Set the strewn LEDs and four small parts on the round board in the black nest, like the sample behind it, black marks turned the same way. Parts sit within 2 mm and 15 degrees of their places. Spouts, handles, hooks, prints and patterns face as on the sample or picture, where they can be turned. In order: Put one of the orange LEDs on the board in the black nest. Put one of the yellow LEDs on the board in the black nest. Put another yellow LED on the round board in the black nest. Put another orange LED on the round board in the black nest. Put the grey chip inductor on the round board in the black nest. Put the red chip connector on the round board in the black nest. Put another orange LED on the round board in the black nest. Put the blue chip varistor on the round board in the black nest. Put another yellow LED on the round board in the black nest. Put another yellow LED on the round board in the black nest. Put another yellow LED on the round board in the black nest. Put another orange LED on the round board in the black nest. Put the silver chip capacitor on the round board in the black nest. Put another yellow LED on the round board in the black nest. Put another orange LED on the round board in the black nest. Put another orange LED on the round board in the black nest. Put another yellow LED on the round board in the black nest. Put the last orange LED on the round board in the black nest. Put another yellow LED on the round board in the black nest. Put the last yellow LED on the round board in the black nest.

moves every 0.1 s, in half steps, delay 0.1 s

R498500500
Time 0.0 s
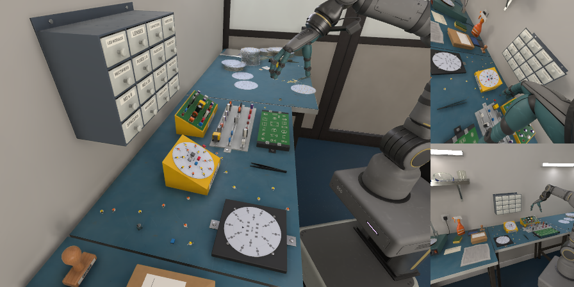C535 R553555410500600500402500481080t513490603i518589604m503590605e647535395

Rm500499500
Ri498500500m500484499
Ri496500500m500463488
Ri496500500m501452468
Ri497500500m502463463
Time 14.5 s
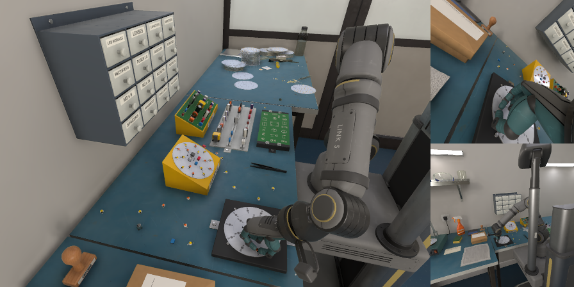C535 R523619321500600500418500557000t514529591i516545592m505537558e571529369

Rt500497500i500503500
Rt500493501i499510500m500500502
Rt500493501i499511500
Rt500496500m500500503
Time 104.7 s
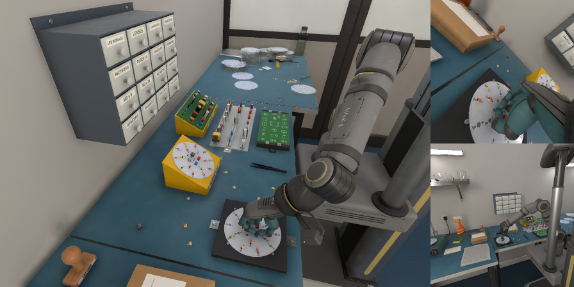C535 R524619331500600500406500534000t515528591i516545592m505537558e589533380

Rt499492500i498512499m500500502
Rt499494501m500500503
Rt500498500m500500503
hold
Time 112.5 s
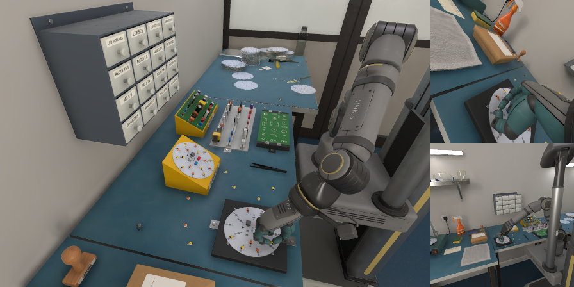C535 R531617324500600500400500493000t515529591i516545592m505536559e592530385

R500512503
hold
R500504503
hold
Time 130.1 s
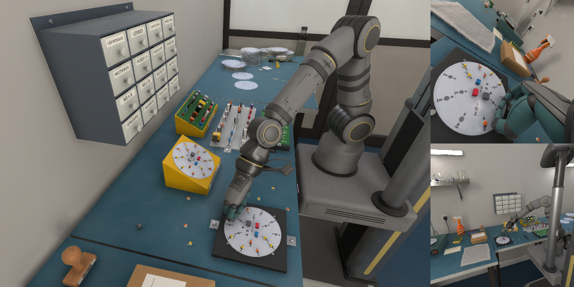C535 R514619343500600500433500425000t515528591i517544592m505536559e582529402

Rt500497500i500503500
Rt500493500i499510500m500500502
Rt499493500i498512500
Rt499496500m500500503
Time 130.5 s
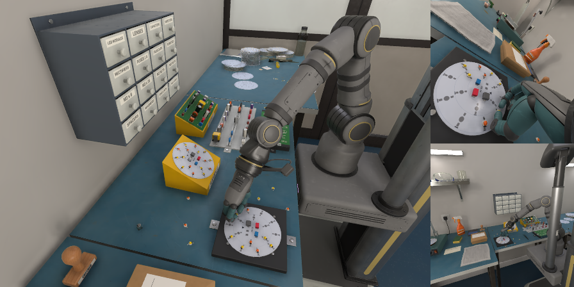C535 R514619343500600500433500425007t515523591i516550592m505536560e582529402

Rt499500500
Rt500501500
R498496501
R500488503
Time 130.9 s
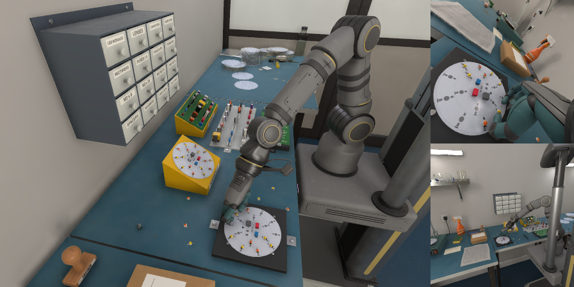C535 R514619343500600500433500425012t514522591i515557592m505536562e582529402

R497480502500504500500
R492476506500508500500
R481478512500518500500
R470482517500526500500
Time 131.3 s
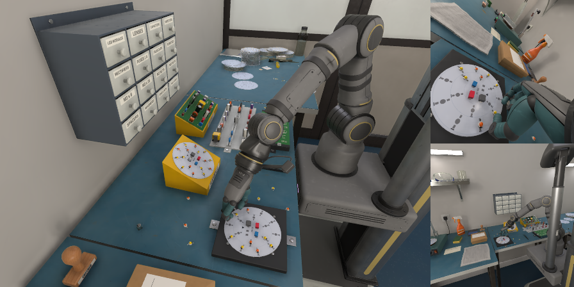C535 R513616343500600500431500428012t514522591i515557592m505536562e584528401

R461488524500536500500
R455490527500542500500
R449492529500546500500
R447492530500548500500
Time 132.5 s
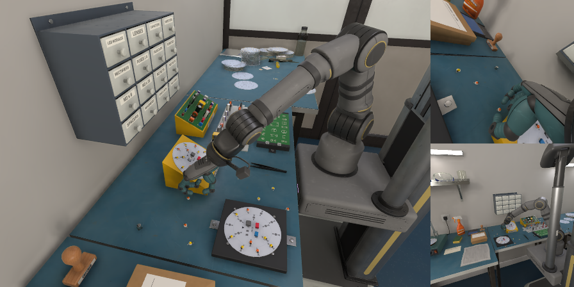C535 R488615357500600500400500499012t514522591i515557592m505536562e579533388

R466524521500526500500
R478526517
R488522511
R495514506
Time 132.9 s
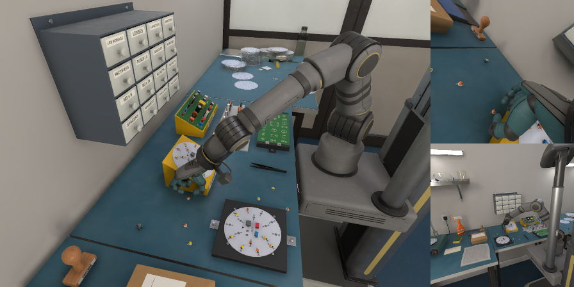C535 R483619359500600500401500510012t514522591i515557592m505536562e575536385

R498508504
hold
hold
hold
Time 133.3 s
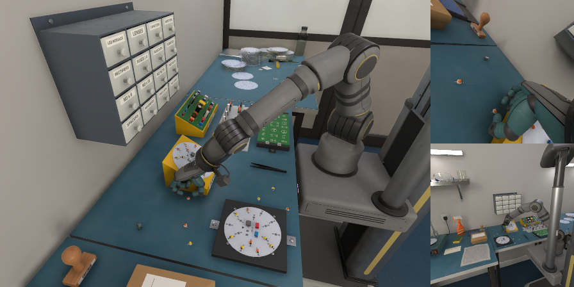C535 R483620360500600500401500510012t514522591i515557592m505536562e575537384

R499506498t500503500i500497500
R498512497t500505500i500494500
R498516497
R499514498i500494500
R500510500i501494500
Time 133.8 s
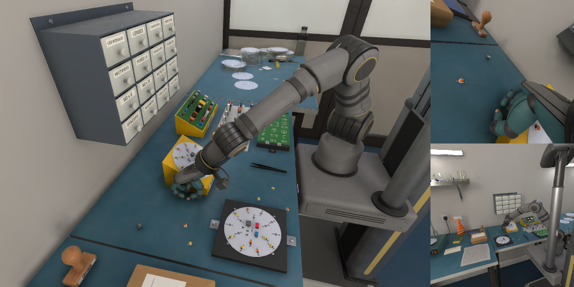C535 R483622359500600500401500510005t514526591i515552592m505536562e574538383

Rt500501499i501494499
Rt500502499i501494499
Rt500503500i500495500
Rt500503500i500496500
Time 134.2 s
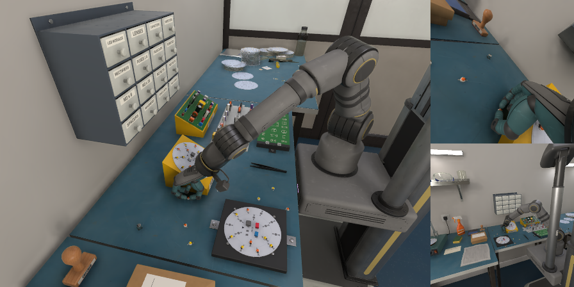C535 R483623359500600500401500510000t514528590i516545592m505536562e574538383

Rt500501500i500499500
Rt501501499i501498498
Rm500500498
Rt501503499i501497498
R500498503t500503499i500497499m500500497
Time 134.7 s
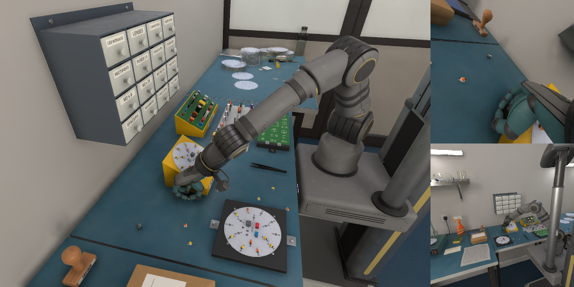C535 R483623359500600500401500510000t515528590i516544592m505536561e574538383

R500490503
R500478503t500502499
R500466500
R503456498500498500500
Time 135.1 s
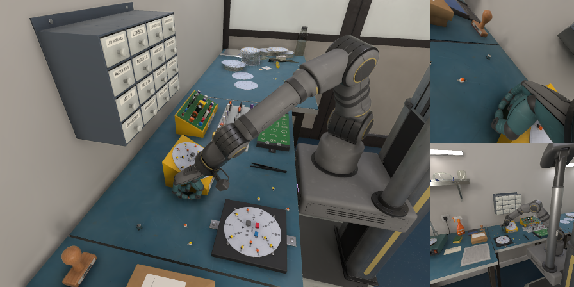C535 R483621359500600500401500510000t515528591i516544592m505536559e574537384

R518454487500490500500
R537456472500480500500
R556468455500470500500
R569480445500464500500
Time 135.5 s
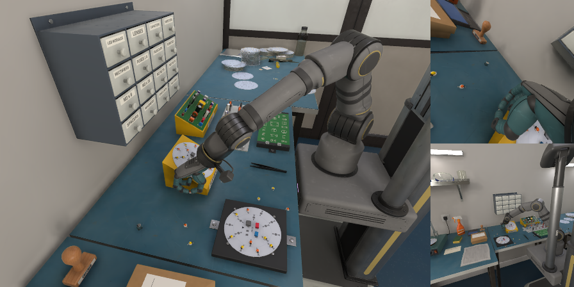C535 R486614356500600500400500504000t515528591i516544592m505536559e579534387

R575490441500460500500
R577496439500458500500
R577502439500458500500
R574508439499460498500
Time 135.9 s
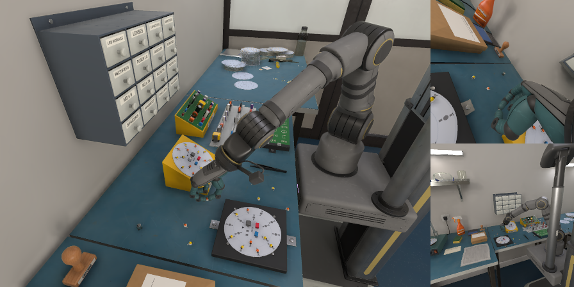C535 R499612346499600500402500481000t515528591i516544592m505536559e585530391

R563510447499464498500
R549512458499472498500
R525514476500482500500
R509516488500490500500
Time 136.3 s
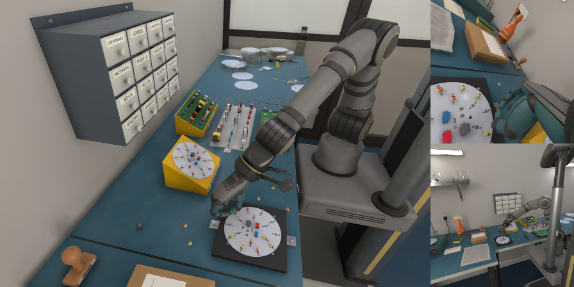C535 R509614337500600500408500462000t515528591i516544592m505536559e587529392

R498514497
R496508501
hold
hold
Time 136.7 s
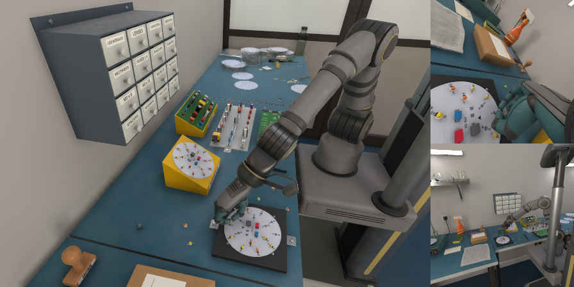C535 R509616336500600500409500459000t515528591i516544592m505536559e586530391

hold
R500506503
R498512501
R498516501
R498514501
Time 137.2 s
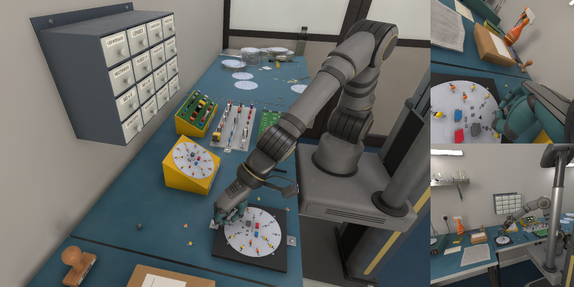C535 R509618336500600500409500459000t515528591i516544592m505536559e585530390

hold
hold
R501500502
hold
hold
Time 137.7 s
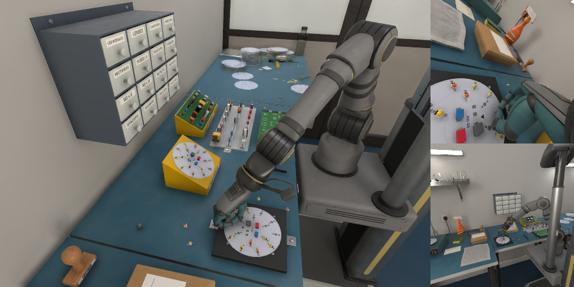C535 R509619336500600500409500459000t515528591i516544592m505536559e585530389

Rt500502499i500498499
Rt500501500i500499500
Rt500499500i500501500
Rt500498500i500502500
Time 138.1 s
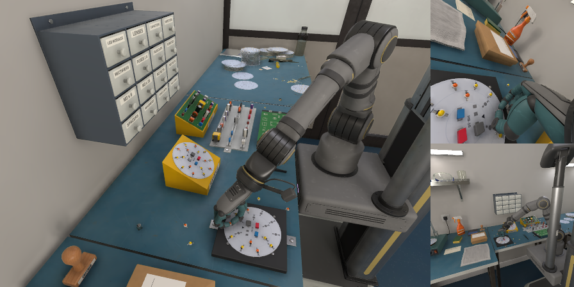C535 R509619336500600500409500459000t514528591i516544592m505536559e585530389

Rt500497500i500503500
Rt500494500i499509500m500500501
Rt499490501i498513500m500500502
Rt499493500i498511499
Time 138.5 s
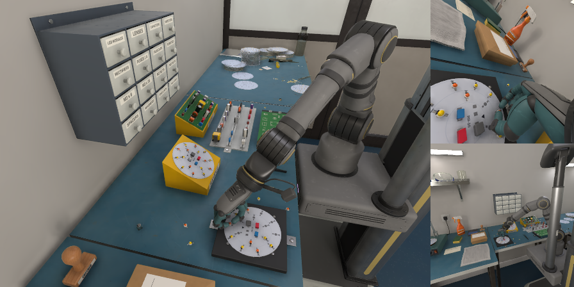C535 R509619336500600500409500459006t514524591i515550592m505536559e585530389

Rt500498499m500500503
Rt500501499
R498498501
R498492501t500501500
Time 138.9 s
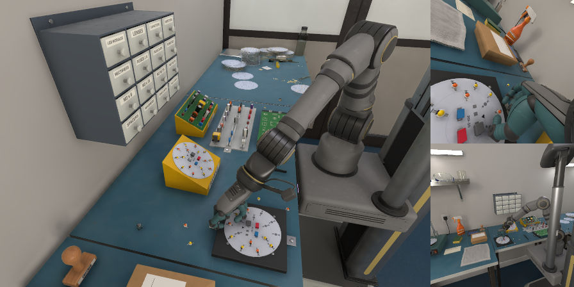C535 R509619336500600500409500459014t514520590i514559591m505536562e585530389

R497484502
R487476502
R471474502
R442478503499498498500
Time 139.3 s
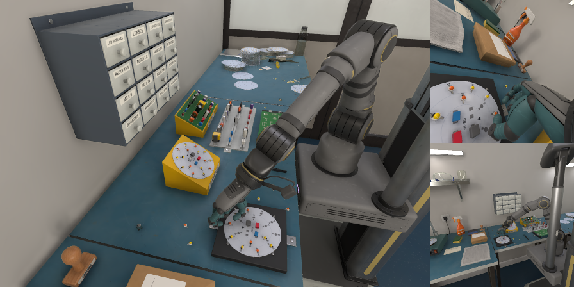C535 R507616336500600500409500459014t514520590i514559591m505536562e585530390

R417482503
R392488503497496500500
R378490501498496501500
R371496502498496501500
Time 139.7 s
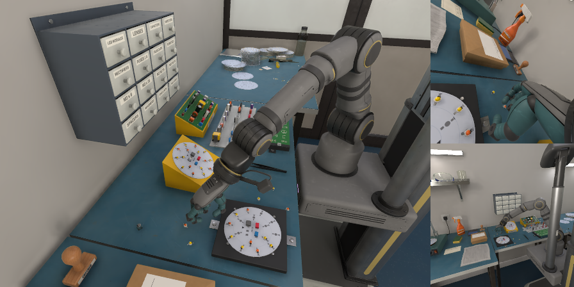C535 R492614336500600500409500458014t514520590i514559591m505536562e574535389

R368500502
R367508503498496501500
R370512503
R387516503
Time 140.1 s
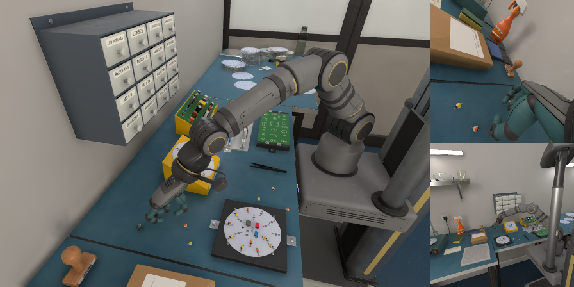C535 R470615336501600500410500456014t514520590i514559591m505536562e558548387

R411516502500498503500
R440516503
R462516503
R481512502500500500500
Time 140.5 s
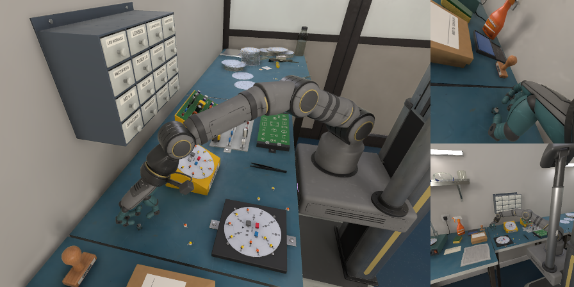C535 R457618337500600500411500455014t514520590i514559591m505536562e549562386

R491508502
hold
hold
hold
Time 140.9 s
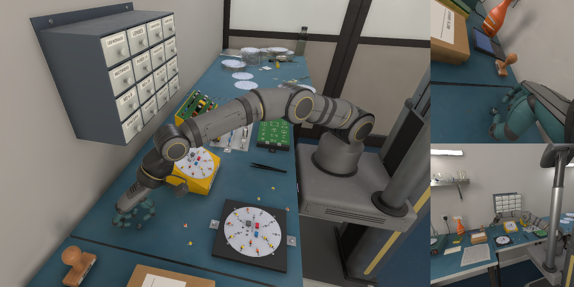C535 R456619337500600500411500455014t514520590i514559591m505536562e548564385

R502508499t500502500i500497500
R502516496t501505500i501495500
R503522498
R502520499i501495500
Ri500495500
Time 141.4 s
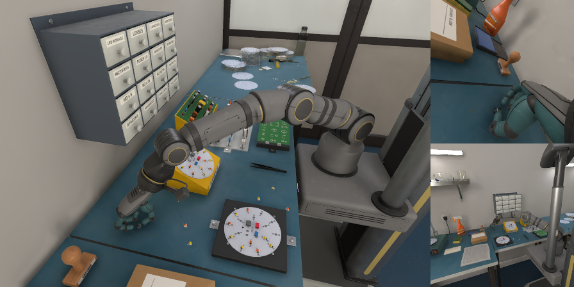C535 R456622336500600500411500455007t515525590i515554591m505536562e548565385

Rt500501500i500495500
Rt500502500i500495500
Rt500503500i501495500
Rt500503500i501495500
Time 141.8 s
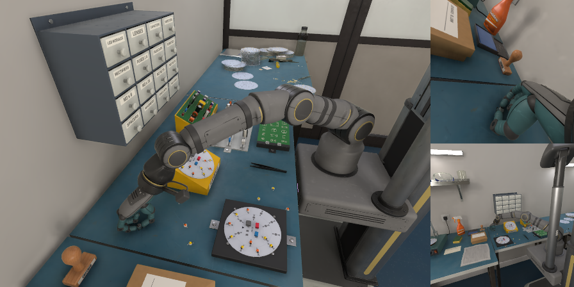C535 R456623336500600500411500455002t515527590i515548592m505536562e548565385

Rt500503500i501495500
Rt500501499i500499499m500501499
Ri500499498m500500498
Rm500500497
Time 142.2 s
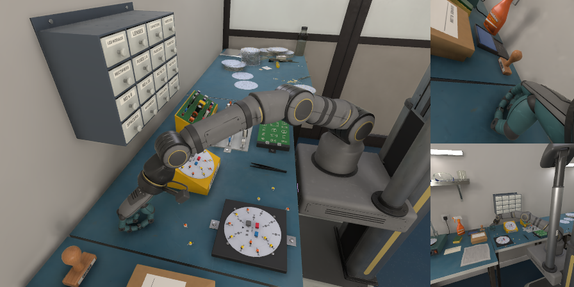C535 R456623336500600500411500455002t515527590i516547592m505537562e548565385

Rt500503499i500497499
R500490503m500500497
R501480502
R508472504500504500500
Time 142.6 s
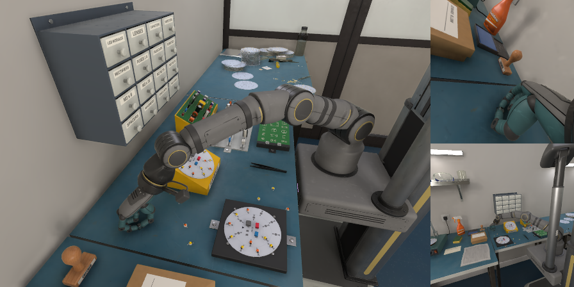C535 R456622336500600500411500455001t514528590i516546592m506536558e548565385

R515472506500510500500
R528478511500522500500
R540484517500532500500
R553486520500540500500
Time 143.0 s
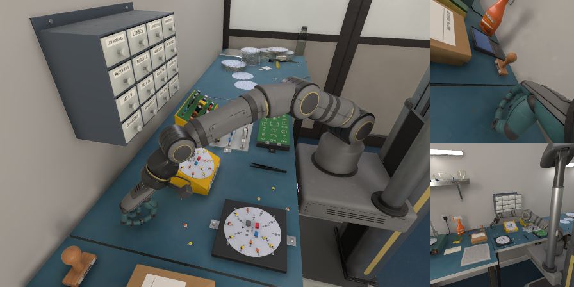C535 R460618337500600500407500464001t514528590i516546592m506536558e552557384

R561488524500544500500
R562488526500546500500
R562490526500548500500
R562494526500548500500
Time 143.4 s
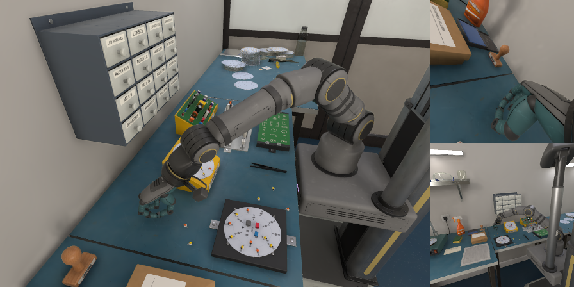C535 R470616341500600500401500489001t514528590i516546592m506536558e563547380

R564496525500548500500
R564498525500548500500
R564500525502550499500
R564502525502550499500
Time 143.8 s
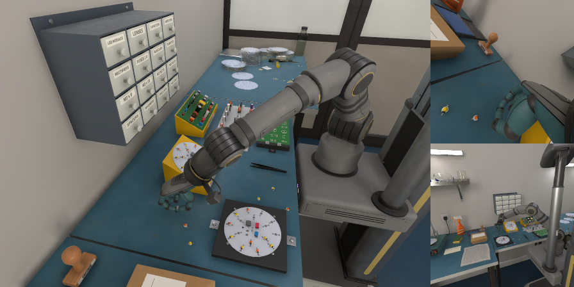C535 R481616345499600499401500517001t514528590i516546592m506536558e573542376

R561504524502548499500
R552506523500542500500
R542508523500534500500e530496483
R526514521500524500500
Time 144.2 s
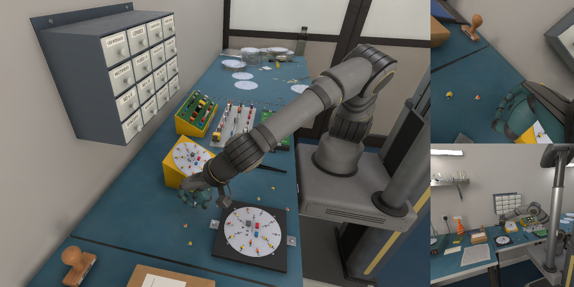C535 R490617349499600500409500541001t514528590i516546592m506536558e580540374

R512516519
R502514513
hold
R500502503
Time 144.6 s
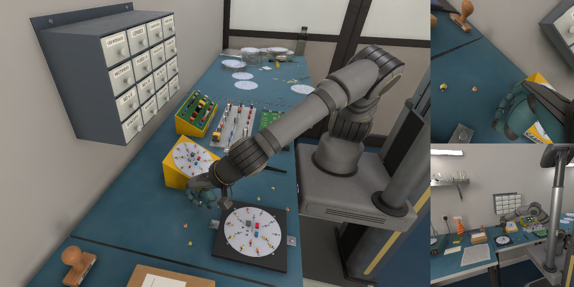C535 R492619351499600500411500546001t514528590i516546592m506536558e581540372

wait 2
R501506502500502500500
R500514503
R500518503
R498516501
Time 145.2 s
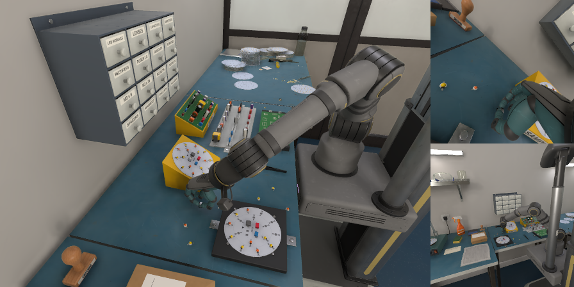C535 R492621351499600500412500547001t514528590i516546592m506536558e581541371

hold
hold
hold
hold
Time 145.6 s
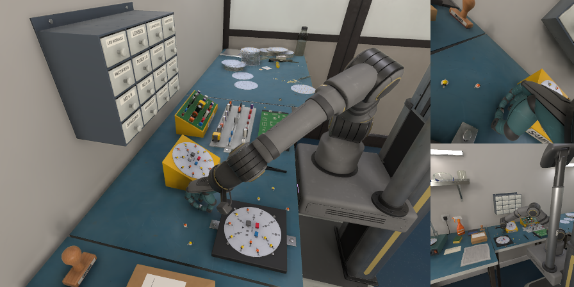C535 R492623351499600500412500547001t514528590i516546592m506536558e580542371

Rt500501500i500498499
Rt500499500i500499500
Ri500501500
Rt500498500i500502500
Rt500498500i500503500
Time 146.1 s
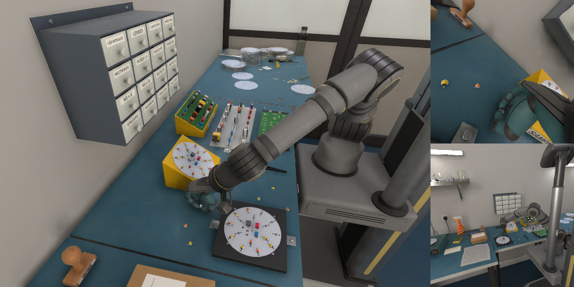C535 R492623351499600500412500547002t514526591i515547592m506536558e580542371

Rt500497500i500503500
Rt499493500i498511499m500500502
Rt500494501m500500503
Rt500498500i499507500m500500504
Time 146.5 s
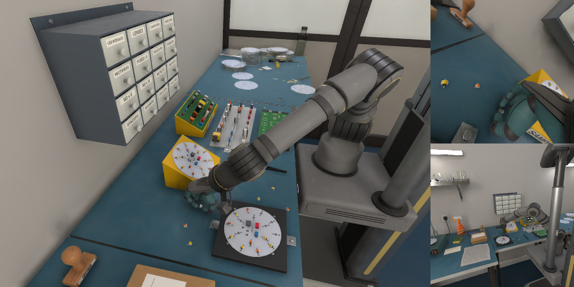C535 R492623351499600500412500547011t514521591i515554592m506536559e580542371

hold
R501494502
R501482502
R501474502500496500500
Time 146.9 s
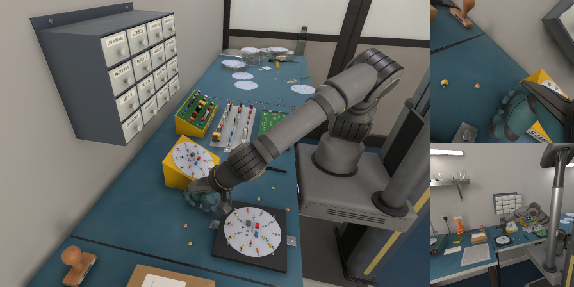C535 R492622351499600500412500547014t514521591i514558592m505536562e581541371

R498472501500492500500
R498478501500484500500
R500482503500476500500
R501488502500466500500
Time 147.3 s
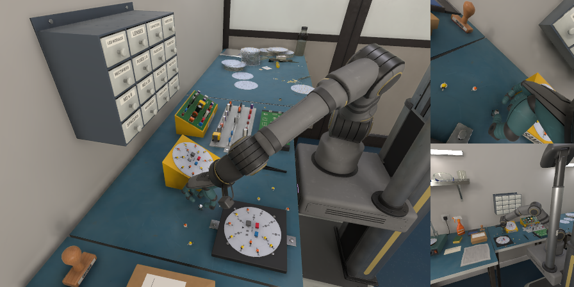C535 R492618351499600500409499542013t514521591i514558592m505536562e582539374

R502488503500460500500
R501490502499456498500
R501490502499454498500
R501492502499454498500
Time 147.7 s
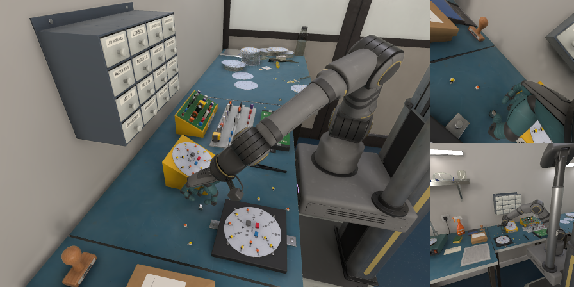C535 R492616351500600500402500521013t514521591i514558592m505536562e582535380

R502494503500454500500
R502496503500454500500
R501496502500454500500
R501498502500454500500
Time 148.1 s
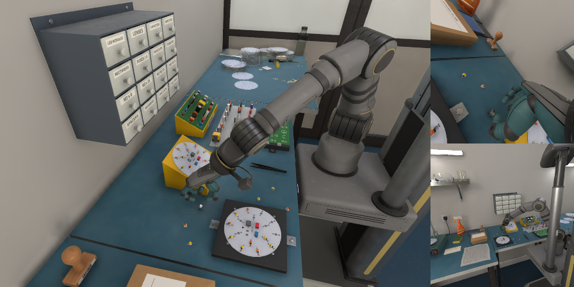C535 R492616351500600500400500494013t514521591i514558592m505536562e581533386

R501498502500454500500
R501500502500454500500
R502500503499454498500
R501502502499452498500
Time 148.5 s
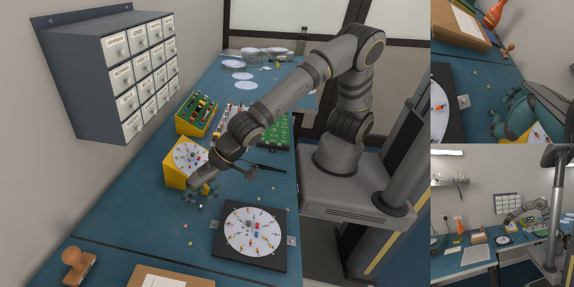C535 R493616351500600501405500468013t514521591i514558592m505536562e578532393

R500502503500452500500
R498504501498456501500
R497504502498464501500
R496508501498474501500
